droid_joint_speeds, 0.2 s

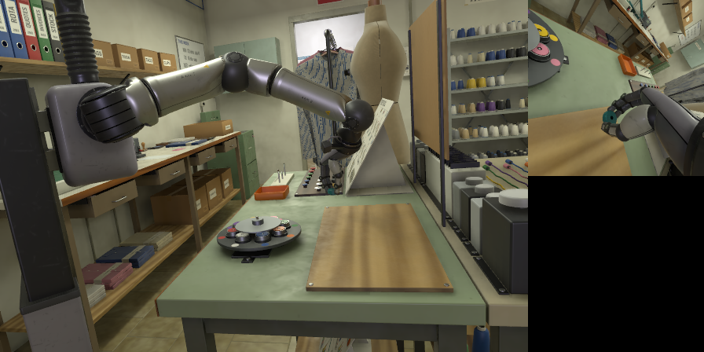R joints 107 -1 -50 69 81 -90 -143, 521 -278 70, 0 0 -100, 13 99 0, 17, tips 13 25 104, 20 54 105, 4 54 105, -8 35 48. Torso joints 805. Base. Camera -76 -975 304, 49 85 -20, 85 -52 -11

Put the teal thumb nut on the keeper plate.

[0.11, -0.21, -0.04, 0.30, -0.62, -0.30, -1.16, 0.98, 0.000, 0.000, 0.000, 0.000, 0.000, 0.000, 0.000, 0.000, 0.000, 0.000, 0.005, -0.004, 0.001, 0.000, 0.000, 0.00]
